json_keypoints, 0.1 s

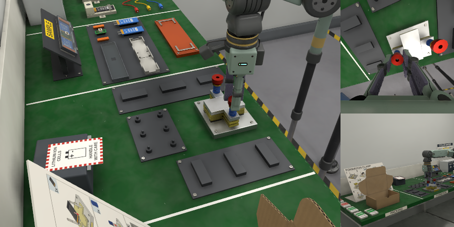R 558 336 93, 0 0 -100, -14 -99 0, 26. Base. Camera 758 946 589, -6 -76 -65, -99 11 -3
{"arm": {"points": [557.2, 336.4, 213.5, 560.8, 359.2, 93.4, 554.5, 313.2, 93.5]}, "base": [0.0, 0.0, 0.000]}

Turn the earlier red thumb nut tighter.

{"arm": {"points": [558.3, 336.3, 213.5, 562.0, 350.7, 93.4, 555.5, 321.6, 93.5]}, "base": [-0.1, -0.1, 0.000]}
